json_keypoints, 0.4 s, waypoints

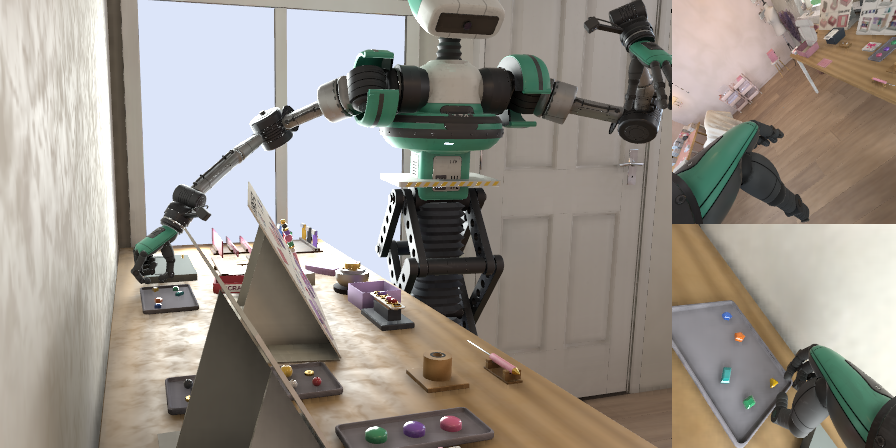R 109 -753 18, 0 0 -100, 48 -87 0, 10, tips 17 29 106, 18 64 108, 6 43 74, -10 40 66, -21 39 59. L 434 275 439, 0 0 -100, -100 0 0, 96, tips 15 12 123, 21 -106 124, 4 -106 125, -13 -107 122, -28 -104 102. Base. Camera 1620 -643 391, -97 21 -15, 21 98 1
{"right": {"points": [109.7, -752.6, 138.5, 102.3, -740.1, 18.4, 116.6, -765.9, 18.5], "thumb": [17.0, 29.3, 106.2], "index": [17.6, 64.4, 107.8], "middle": [6.5, 43.4, 73.9], "ring": [-9.6, 40.0, 65.5], "little": [-21.4, 39.3, 59.5]}, "left": {"points": [434.1, 274.8, 558.9, 376.0, 274.9, 438.9, 492.0, 274.8, 438.8], "thumb": [15.0, 12.0, 123.1], "index": [21.1, -105.7, 124.2], "middle": [4.0, -106.2, 125.3], "ring": [-12.6, -106.9, 121.5], "little": [-28.2, -104.4, 102.2]}, "base": [0.0, 0.0, 0.000]}

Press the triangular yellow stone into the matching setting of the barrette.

{"right": {"points": [119.0, -751.3, 127.1, 112.8, -739.3, 6.9, 127.8, -764.7, 7.2], "thumb": [16.9, 29.4, 106.2], "index": [17.8, 63.6, 107.7], "middle": [6.4, 43.6, 73.4], "ring": [-9.6, 40.0, 65.1], "little": [-20.9, 39.5, 58.7]}, "left": {"points": [434.2, 274.6, 558.9, 376.0, 274.8, 438.9, 492.0, 274.7, 438.8]}, "base": [0.0, -0.1, 0.000]}
